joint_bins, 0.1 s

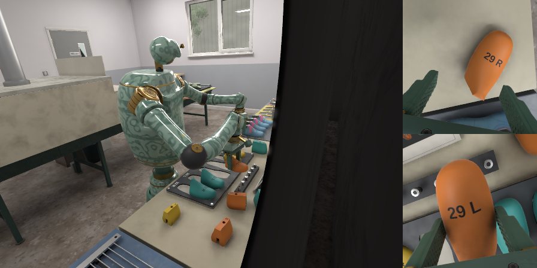R joints 58 36 -66 111 106 -125 -38, 416 -152 116, 0 -1 -100, -52 -85 1, 63. L joints 42 54 -40 97 102 -117 -73, 456 365 100, -1 -1 -100, -63 78 0, 81. Torso joints 364. Base. Camera 412 -1032 625, -15 92 -37, 99 14 -6

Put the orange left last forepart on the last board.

132 115 119 127 128 126 141 123 128 128 130 124 128 128 112 188 128 128 128 128
